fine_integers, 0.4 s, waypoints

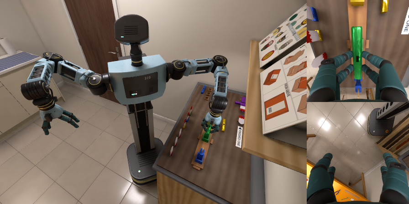R 224 -430 1196, 0 0 -100, 0 100 0, 112, tips 19 -66 131, 19 66 131, -19 66 131, -19 -66 131. L 343 358 1009, -1 0 -100, 72 69 -1, 15, tips 19 15 131, 19 -17 131, -19 -16 131, -19 16 130. Base. Camera 776 -111 1725, -73 19 -66, 29 96 -3
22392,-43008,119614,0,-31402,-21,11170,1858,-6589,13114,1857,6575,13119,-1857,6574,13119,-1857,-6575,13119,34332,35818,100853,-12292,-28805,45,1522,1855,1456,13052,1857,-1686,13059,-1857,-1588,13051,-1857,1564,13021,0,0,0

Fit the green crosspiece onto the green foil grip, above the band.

22386,-43003,119615,1,-31408,-21,11170,1858,-6583,13116,1857,6567,13123,-1857,6567,13123,-1857,-6567,13123,34328,35812,99688,-12297,-28813,32,27,1855,267,12577,1857,225,12268,-1857,226,12262,-1857,-219,12242,12,1,-5
